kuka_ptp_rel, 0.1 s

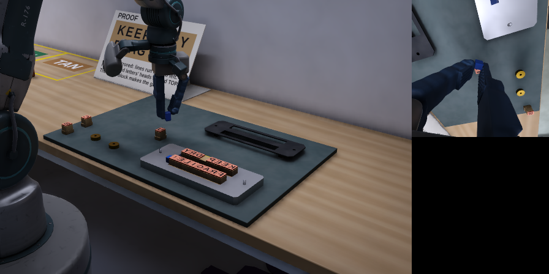R joints -9 21 111 1 48 -52, 512 77 95, 0 1 -100, -86 50 1, 12. Torso joints 125. Base. Camera -260 -699 523, 70 58 -41, 64 -77 1

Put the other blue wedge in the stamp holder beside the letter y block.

PTP_REL {A1 2.68, A2 -1.86, A3 2.76, A4 0.12, A5 -0.87, A6 -10.34}
GRIP(0.4)
